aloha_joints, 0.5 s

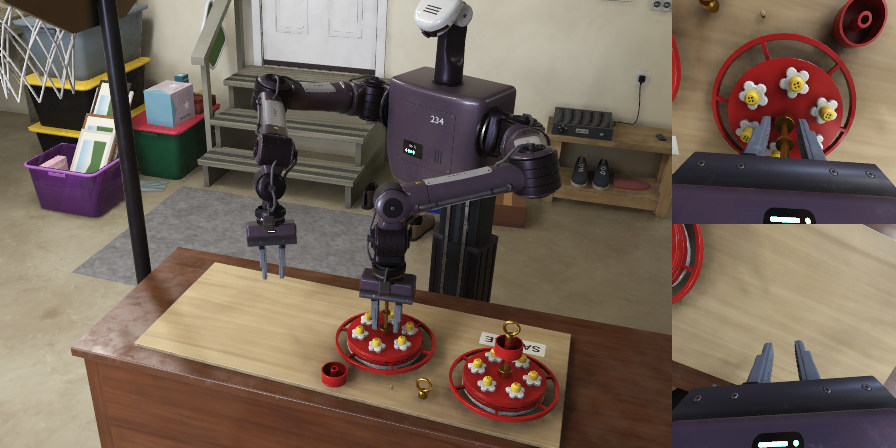R joints 102 24 -106 78 -69 12 96, 594 -82 105, 13 16 -98, 77 -64 0, 28. L joints 102 36 -111 87 -77 11 168, 538 205 72, 0 0 -100, 47 -89 0, 34. Torso joints 828. Base. Camera 1530 945 954, -66 -59 -46, -67 74 1
[1.788, 0.635, -1.936, 1.517, -1.344, 0.185, 2.926, 0.31, 1.778, 0.416, -1.851, 1.361, -1.204, 0.206, 1.679, 0.25, 0.828, 0.000, 0.000, 0.000]

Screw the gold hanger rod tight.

[1.789, 0.636, -1.937, 1.519, -1.344, 0.186, 2.918, 0.02, 1.778, 0.416, -1.851, 1.361, -1.204, 0.206, 1.679, 0.25, 0.828, 0.000, 0.000, 0.000]
